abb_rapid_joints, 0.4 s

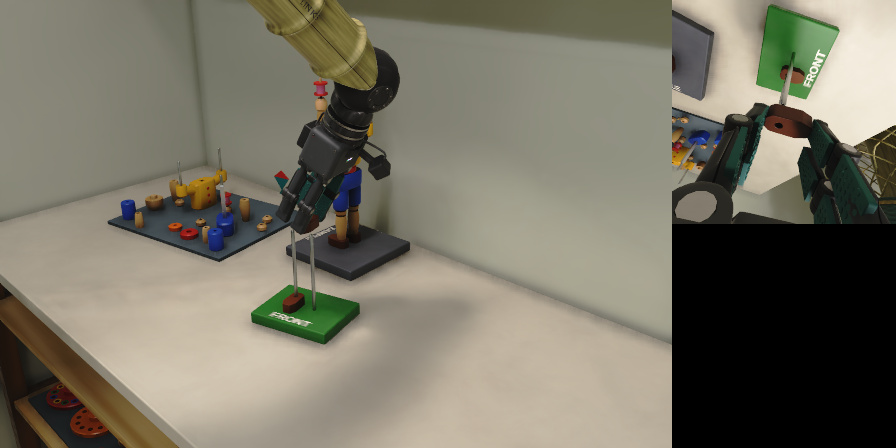R joints 154 39 -16 97 -2 -59 60, 647 -533 197, -1 47 -88, -100 -1 0, 42. Torso joints 581. Base. Camera -172 -1106 598, 78 49 -39, 52 -85 -3
MoveAbsJ [154.1,38.9,-15.6,97.2,-1.7,-59.4,60.1], vmax, fine, tool0;
g_MoveTo 42.2;
Set_torso [581.2];
Set_base [0.0,0.0,0.0];

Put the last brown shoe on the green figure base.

MoveAbsJ [153.6,39.1,-15.5,97.3,-1.6,-58.7,60.0], vmax, fine, tool0;
g_MoveTo 33.4;
Set_base [-0.1,0.0,0.0];
